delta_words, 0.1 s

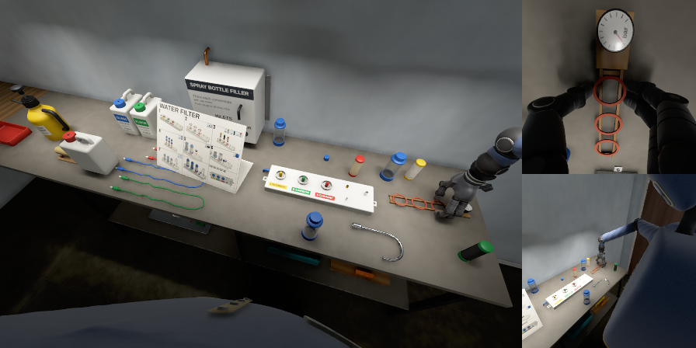R 728 813 459, 0 100 0, -23 0 -97, 53, tips 0 -39 177, 15 37 178, -15 37 178. Base. Camera 835, 0 79 61, 100 1 0

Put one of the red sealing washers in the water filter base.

R left 2 up 4 close 15t500503499i500499500m500498500 B500500500
